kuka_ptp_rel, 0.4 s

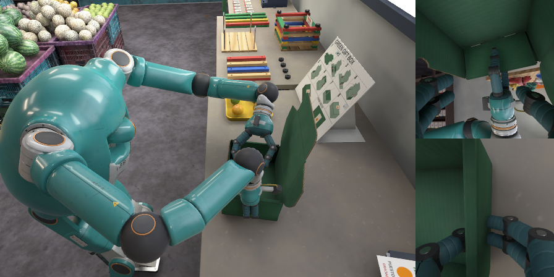R joints 94 55 -66 91 -93 78 -35, 564 -124 48, 7 19 -98, 2 -98 -19, 5, tips 0 -14 144, 12 9 143, -12 8 142. L joints 80 38 -34 74 -71 79 17, 558 -10 140, -19 -82 -53, 94 -32 15, 77, tips 0 48 145, 12 -47 146, -12 -46 147. Torso joints 404. Base. Camera 535 -711 790, -12 77 -63, 99 12 -4

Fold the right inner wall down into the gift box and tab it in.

R: GRIP(0.5)
L: PTP_REL {A1 -6.84, A2 -2.71, A3 3.29, A4 1.79, A5 3.53, A6 -9.06, A7 6.35}
L: GRIP(77.7)
